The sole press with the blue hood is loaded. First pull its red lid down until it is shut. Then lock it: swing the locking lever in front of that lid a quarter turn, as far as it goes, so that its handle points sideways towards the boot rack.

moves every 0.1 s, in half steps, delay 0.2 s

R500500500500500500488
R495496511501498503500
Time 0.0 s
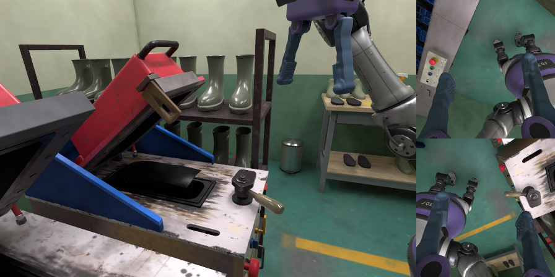C522 R540516342500600500460500592100e581486406 L592513223500600500460500591100e665488208

R488490528504492508476e490514518
R480482547506488512500e491520528
R470474564507484517489e503514531
R464468577510480521500e513512538
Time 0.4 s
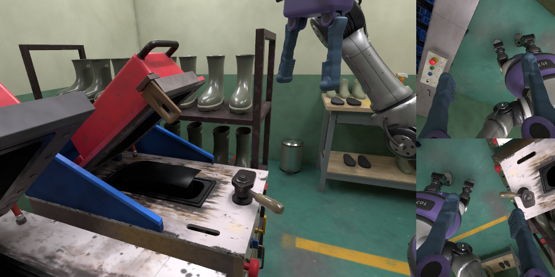C522 R538515346496600502456497590076e580488408 L593514223500600500460500591100e665488208

R461466585513478524500e513514541
R457466587513476526500
R454466587513476526500
R453466589513476526500e524514539
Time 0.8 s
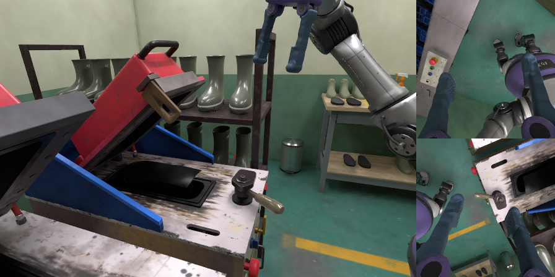C522 R530508363479598507445482581065e581491416 L593513223500600500460500591100e665488208

R453468589513478526500e529512539
R451468588513478526500
R447470587513476526500
R442472587512476525500
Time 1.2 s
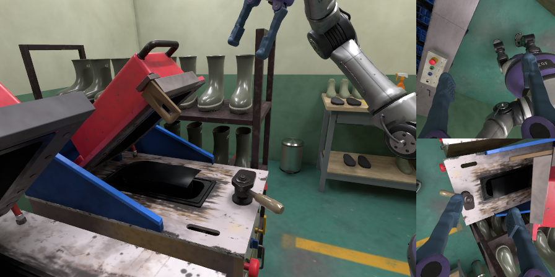C522 R520501383459591510436464568065e586495426 L593513223500600500460500591100e665488208

R442474584512476525500
R441476581513476526500
R439478582513478526500
R434484578512478528500
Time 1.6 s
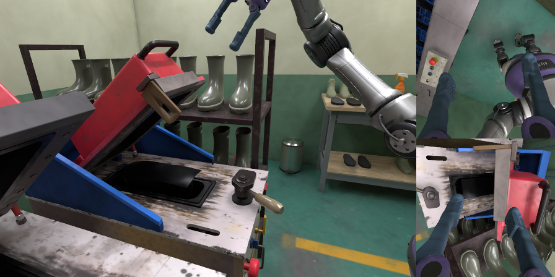C522 R507495402441581508433446552065e588501434 L592514223500600500460500591100e665488208

R429488575512476528500
R423494569513476526500
R418502562512478525500
R419510551510480524500
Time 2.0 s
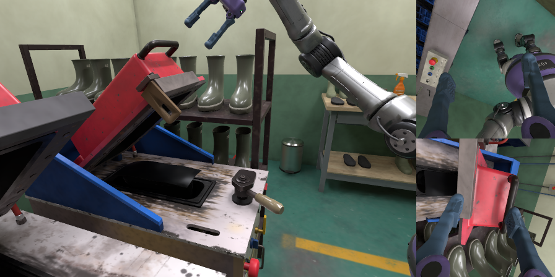C522 R492491419426567503438430535065e587509439 L592513223500600500460500591100e666488208

R422516539508484520500
R431522525505490513500
R443524512503496507460
R457520502501500503460
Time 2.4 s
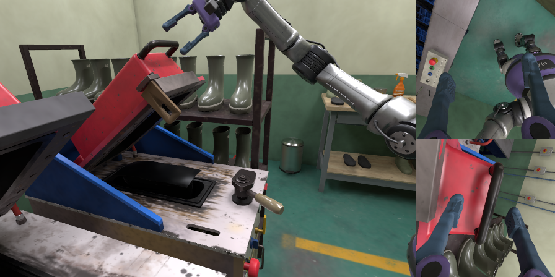C522 R475494429417555496445419521065e583514440 L592513223500600500460500591100e666488208

R470514498499500502460
R481508499499500502460
R493504500500500500475
hold
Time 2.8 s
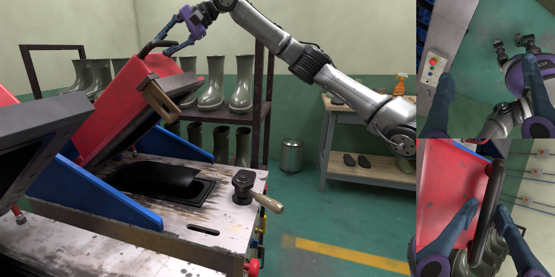C522 R466498430416554495446418520019e578514438 L592514223500600500460500591100e666488208

hold
R515518493499500497500
R529536486498500496500
R548558480497500493500
